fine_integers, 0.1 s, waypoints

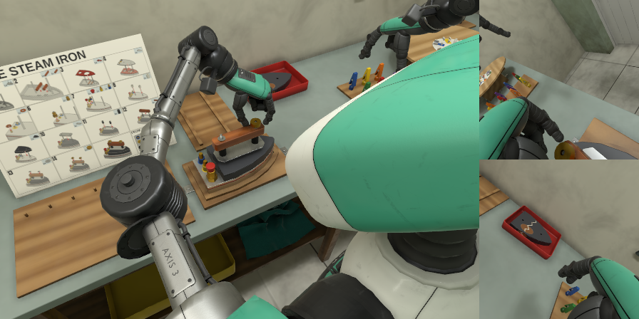R 381 -419 242, 1 0 -100, 98 -20 1, 96, tips 15 -12 123, 24 106 124, 6 106 125, -10 40 66, -21 39 59. L 501 -140 150, -3 -5 -100, 59 81 -6, 19, tips 15 -23 124, 15 -70 126, 7 -43 68, -10 -40 60, -22 -41 53. Base. Camera 73 240 655, 53 -40 -75, -63 -78 -2
38077,-41913,24209,24321,19775,21,9600,1476,-1232,12260,2381,10613,12410,603,10643,12538,-974,3985,6590,-2114,3871,5936,50103,-13994,15024,-9712,-29700,878,1886,1529,-2261,12406,1528,-7007,12563,679,-4287,6776,-965,-4035,5968,-2180,-4100,5339,0,0,0

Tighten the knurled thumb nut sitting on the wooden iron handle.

38101,-41890,24166,24322,19773,19,9600,1544,-1300,12277,2376,10610,12411,600,10657,12536,-980,3989,6584,-2091,3860,5934,50107,-14009,15013,-6429,-30647,760,1935,1541,-2196,12400,1530,-7056,12562,578,-4376,7402,-969,-4001,6387,-2126,-3999,5655,4,3,-2
